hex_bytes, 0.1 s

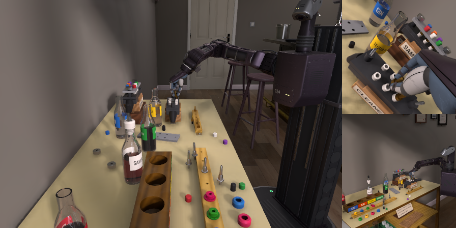R 21 319 1128, 0 100 0, -99 0 -15, 1, tips 12 32 105, 13 52 106, 6 38 53, -9 36 47, -18 35 42. Base. Camera 1245, 0 35 94, 100 1 0

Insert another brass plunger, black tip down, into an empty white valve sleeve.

7F57E48047A680F801FFF80080D7F38007FE7F3800800800800800800800800800800800800
